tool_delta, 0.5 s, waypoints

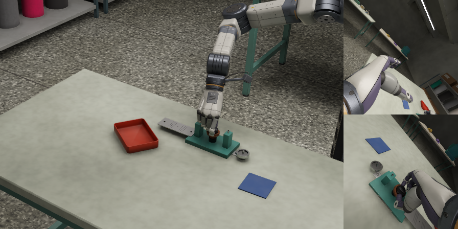R 176 1033 1576, 0 100 -1, -23 -1 -97, 13, tips 18 27 107, 17 67 107, 6 44 66, -9 40 58, -21 40 53. L 731 798 1219, -95 0 30, 30 7 95, 96, tips 15 12 123, 21 -106 124, 4 -106 125, -13 -107 122, -28 -104 102. Base. Camera 1082, 2 52 85, 100 -4 0

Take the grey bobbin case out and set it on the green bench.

R500500492494499500487t501518491i503483491m500500498r499501498l500501498 L500500500 B500500500
